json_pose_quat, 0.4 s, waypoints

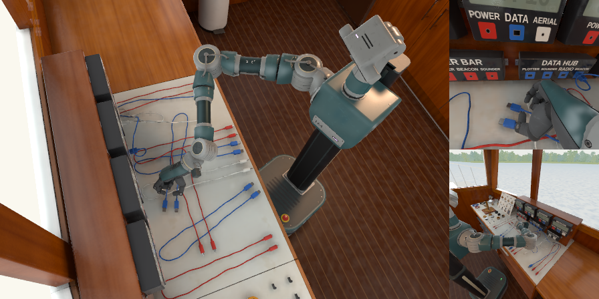R 636 -197 863, 39 35 -85, 72 -69 4, 11, tips 17 29 106, 18 66 108, 7 44 74, -10 40 66, -22 39 59. Base. Camera 810 165 1985, -36 -30 -89, -75 65 8
{"arm": {"position": [0.636, -0.197, 0.863], "rotation": [0.088, -0.883, -0.382, -0.259], "gripper": 0.011, "thumb": [0.017, 0.029, 0.106], "index": [0.018, 0.066, 0.108], "middle": [0.007, 0.044, 0.074], "ring": [-0.010, 0.040, 0.066], "little": [-0.022, 0.039, 0.059]}, "base": [0.000, 0.000, 0.000]}

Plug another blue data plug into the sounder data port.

{"arm": {"position": [0.657, -0.194, 0.845], "rotation": [0.185, -0.894, -0.347, -0.215], "gripper": 0.012, "thumb": [0.017, 0.028, 0.106], "little": [-0.021, 0.039, 0.059]}, "base": [0.000, 0.000, 0.001]}
